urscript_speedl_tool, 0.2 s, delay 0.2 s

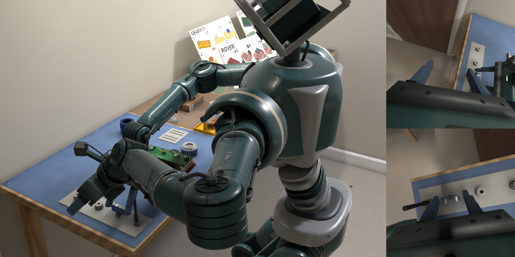R -209 706 878, -25 88 -40, -85 -1 52, 56. L -253 580 750, -60 75 29, 44 1 90, 80. Base. Camera 745, 0 47 88, 100 0 0

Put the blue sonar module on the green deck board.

speedl(in_tool([0.000, 0.000, 0.000, 0.00, 0.00, 0.00]), a=5) # right
rq_move(177) # right
speedl(in_tool([0.000, 0.000, 0.000, 0.00, 0.00, 0.00]), a=5) # left
rq_move(70) # left
set_base([0.000, 0.000, 0.00])
